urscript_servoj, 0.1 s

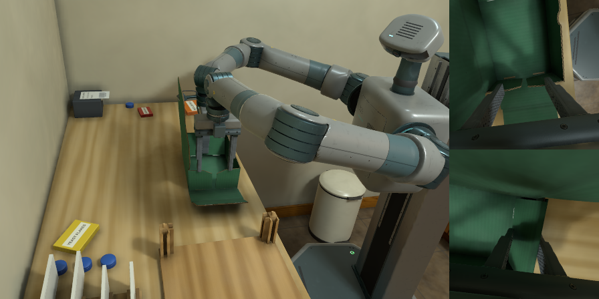R joints 100 33 -96 98 -82 89 -123, 622 -159 35, 0 0 -100, 12 -99 0, 43. L joints 110 21 -102 96 108 -84 -11, 594 52 88, 0 0 -100, -99 -11 0, 83. Torso joints 522. Base. Camera 662 1001 711, -8 -86 -51, -100 6 7
servoj([1.7453, 0.5780, -1.6746, 1.7036, -1.4306, 1.5450, -2.1481]) # right
rq_move(170) # right
servoj([1.9252, 0.3651, -1.7771, 1.6784, 1.8884, -1.4631, -0.1951]) # left
rq_move(89) # left
set_torso([0.522])
set_base([0.000, 0.000, 0.0000])

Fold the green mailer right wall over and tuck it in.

servoj([1.7319, 0.5908, -1.6897, 1.7077, -1.4451, 1.5248, -2.1586]) # right
rq_move(174) # right
servoj([1.9144, 0.3662, -1.7867, 1.6929, 1.8745, -1.4486, -0.1833]) # left
rq_move(87) # left
set_torso([0.521])
set_base([0.000, 0.000, -0.0002])
